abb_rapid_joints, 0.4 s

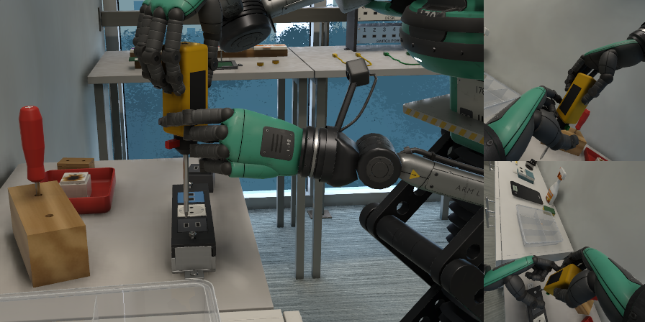R joints 74 16 -56 104 47 -92 38, 491 61 248, 1 1 -100, 85 52 1, 36, tips 15 20 124, 22 71 125, 5 71 125, -12 71 122, -28 67 109. L joints -7 17 -16 124 12 -9 67, 487 56 187, 53 -83 -14, -81 -45 -38, 46, tips 15 -5 124, 15 -89 125, 6 -44 74, -10 -40 65, -22 -40 59. Torso joints 259. Base. Camera 690 822 394, -31 -90 -30, -94 33 -1
T_ROB_R: MoveAbsJ [73.7,16.2,-55.8,104.0,47.4,-91.8,37.7], vmax, fine, tool0;
T_ROB_R: g_MoveTo 35.7;
T_ROB_R: Set_thumb [15.4,20.2,124.4];
T_ROB_R: Set_index [21.5,70.7,125.4];
T_ROB_R: Set_middle [4.5,71.0,125.4];
T_ROB_R: Set_ring [-12.1,70.7,121.7];
T_ROB_R: Set_little [-27.9,66.9,109.0];
T_ROB_L: MoveAbsJ [-7.2,16.9,-16.0,124.5,12.1,-9.3,67.3], vmax, fine, tool0;
T_ROB_L: g_MoveTo 46.2;
T_ROB_L: Set_thumb [15.3,-5.1,124.3];
T_ROB_L: Set_index [15.0,-88.7,125.1];
T_ROB_L: Set_middle [6.1,-44.0,73.7];
T_ROB_L: Set_ring [-9.5,-39.9,65.3];
T_ROB_L: Set_little [-21.6,-39.6,58.9];
Set_torso [259.1];
Set_base [0.0,0.0,0.0];

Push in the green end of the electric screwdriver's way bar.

T_ROB_R: MoveAbsJ [73.9,16.1,-55.8,103.9,47.4,-92.0,37.7], vmax, fine, tool0;
T_ROB_R: g_MoveTo 20.7;
T_ROB_R: Set_thumb [17.9,60.0,109.4];
T_ROB_R: Set_index [19.9,48.4,118.0];
T_ROB_R: Set_middle [4.9,58.5,121.2];
T_ROB_R: Set_ring [-11.3,63.6,120.0];
T_ROB_R: Set_little [-27.8,66.7,109.0];
T_ROB_L: MoveAbsJ [-12.8,26.5,-10.1,129.7,16.8,-8.0,70.0], vmax, fine, tool0;
T_ROB_L: g_MoveTo 54.4;
T_ROB_L: Set_thumb [15.2,0.5,124.3];
T_ROB_L: Set_index [15.0,-93.8,125.1];
T_ROB_L: Set_middle [6.1,-44.1,73.3];
T_ROB_L: Set_ring [-9.5,-40.0,66.3];
T_ROB_L: Set_little [-21.3,-39.6,58.7];
